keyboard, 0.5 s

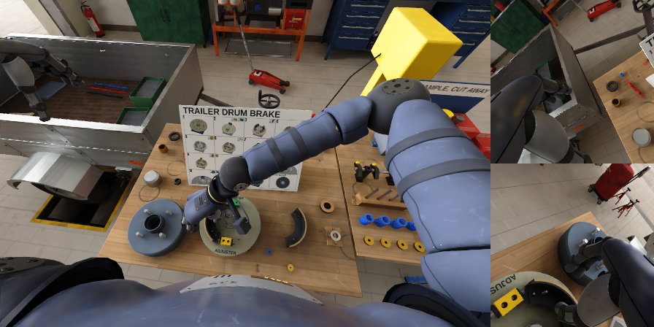R -112 527 149, 0 100 -1, -95 0 -31, 43, tips 15 18 124, 23 76 126, 6 76 126, -10 41 61, -22 40 56. L -395 246 338, 0 100 0, -7 0 -100, 96, tips 15 12 123, 21 -106 124, 4 -106 125, -13 -107 122, -28 -104 102. Base. Head 4 56. Camera 1500, 0 83 56, 100 0 0

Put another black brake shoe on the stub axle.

R> d23 f4 s41 q34 ring 0 0 4 little 0 0 1
